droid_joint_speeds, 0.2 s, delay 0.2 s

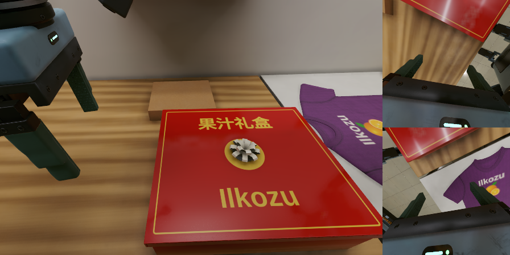R joints 162 73 -92 116 118 -115 -30, 378 -371 189, -1 0 -100, 98 -18 0, 110. L joints 152 36 -81 113 122 -103 2, 396 131 194, 0 -1 -100, -99 -16 0, 109. Torso joints 302. Base. Head -3 43. Camera 229 -4 348, 73 -4 -68, -5 -100 0

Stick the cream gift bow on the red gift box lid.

done
